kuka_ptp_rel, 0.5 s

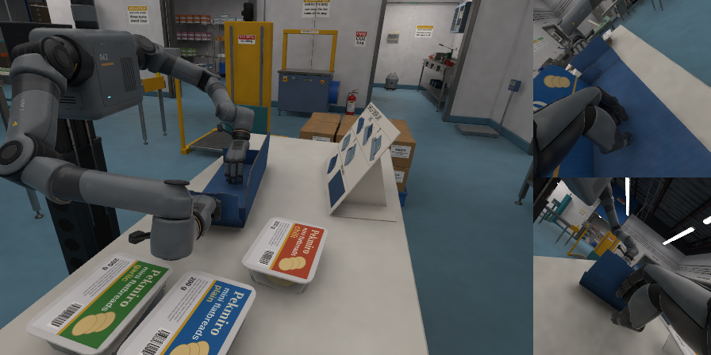R joints 16 49 -3 71 119 -97 -92, 486 -327 55, 0 56 -83, 0 83 56, 26, tips 17 26 124, 25 68 124, 6 68 125, -14 68 121. L joints 49 50 -69 108 82 -48 -32, 480 25 19, 1 1 -100, 0 100 1, 22, tips 17 -28 123, 25 -66 124, 6 -67 124, -14 -68 121. Torso joints 714. Base. Camera 716 -943 476, -11 90 -42, 99 13 3

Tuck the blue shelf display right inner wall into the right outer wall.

R: PTP_REL {A1 -2.48, A2 -0.78, A3 1.16, A4 7.30, A5 1.87, A6 2.97, A7 4.53}
R: GRIP(30.2)
R: SET_thumb({thumb_x -0.1, thumb_y -1.9, thumb_z 0.0})
R: SET_index({index_x 0.5, index_y 1.9, index_z 0.0})
R: SET_middle({middle_x 0.0, middle_y 1.9, middle_z -0.4})
R: SET_ring({ring_x -0.4, ring_y 1.9, ring_z 0.0})
L: PTP_REL {A1 -0.02, A2 0.05, A3 0.00, A4 0.08, A5 -0.03, A6 0.02, A7 0.03}
L: GRIP(23.9)
